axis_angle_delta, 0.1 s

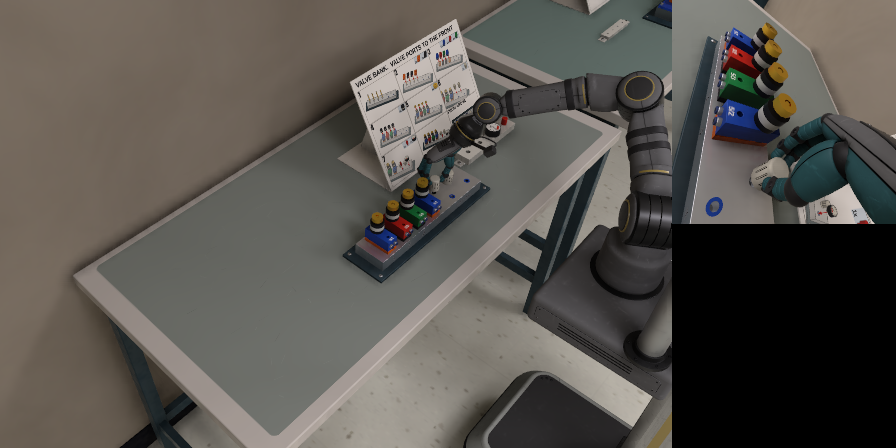R 538 34 84, -1 2 -100, 63 78 1, 18, tips 12 25 104, 20 55 105, 5 56 105. Base. Camera -119 1092 1173, 48 -51 -71, -73 -68 0

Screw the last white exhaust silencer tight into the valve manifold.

position: 0.0 -0.2 -0.6; rotation: 0.79 0.61 0.00 3.3; gripper: 0.3; thumb: 0.2 2.1 -0.8; index: -0.1 -1.0 -0.3; middle: 0.0 -1.2 -0.5
base: 0.0 0.0 0.0
